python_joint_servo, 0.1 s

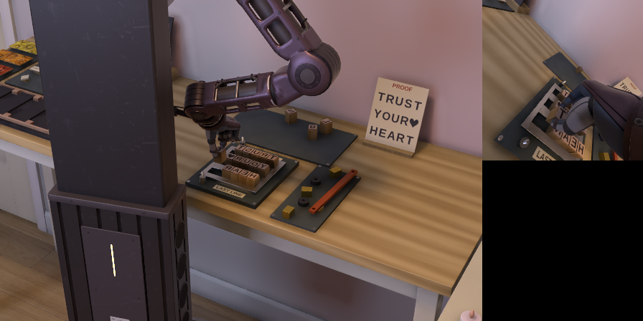R joints -12 48 -82 120 -43 -81 108, 138 -145 898, 0 0 -100, 97 -22 0, 11, tips 13 22 104, 13 53 106, 6 38 53, -9 35 47, -18 35 43. Torso joints 898. Base. Camera -1359 -616 1858, 81 23 -53, 27 -96 -1
arm.servo_j([-0.202, 0.840, -1.425, 2.102, -0.745, -1.406, 1.893])
arm.gripper.move(0.011)
arm.move_thumb(0.013, 0.022, 0.104)
arm.move_index(0.013, 0.053, 0.106)
arm.move_middle(0.006, 0.038, 0.053)
arm.move_ring(-0.009, 0.035, 0.047)
arm.move_little(-0.018, 0.035, 0.043)
torso.move(0.898)
base.move(0.000, 0.000, 0.000)

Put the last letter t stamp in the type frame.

arm.servo_j([-0.270, 0.789, -1.351, 2.035, -0.761, -1.390, 1.914])
arm.gripper.move(0.000)
arm.move_thumb(0.014, 0.037, 0.100)
arm.move_index(0.015, 0.037, 0.100)
arm.move_ring(-0.009, 0.036, 0.047)
arm.move_little(-0.018, 0.036, 0.043)
